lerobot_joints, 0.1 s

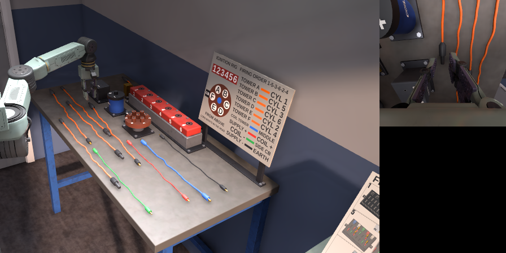R joints -77 100 87 54 83 98 112, 659 498 68, -1 -1 -100, -100 0 1, 29. Torso joints 600. Base. Camera 130 -1200 909, 48 72 -50, 85 -52 7
{"j1.pos": -76.6, "j2.pos": 99.8, "j3.pos": 87.4, "j4.pos": 54.3, "j5.pos": 82.9, "j6.pos": 98.3, "j7.pos": 111.8, "grip.pos": 24, "t1.pos": 599.8, "forward.pos": 0.0, "left.pos": 0.0, "turn_left.pos": 0.0}

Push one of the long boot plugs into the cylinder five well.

{"j1.pos": -76.4, "j2.pos": 99.0, "j3.pos": 87.9, "j4.pos": 54.3, "j5.pos": 83.7, "j6.pos": 97.0, "j7.pos": 111.9, "grip.pos": 24, "t1.pos": 599.9, "forward.pos": 0.0, "left.pos": 0.0, "turn_left.pos": 0.0}
